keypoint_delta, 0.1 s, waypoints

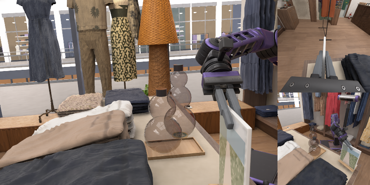R 176 163 417, -8 49 -87, -100 1 9, 8. Camera 401, -1 22 98, 100 6 0

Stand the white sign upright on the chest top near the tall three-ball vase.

R507499514493500501508500500
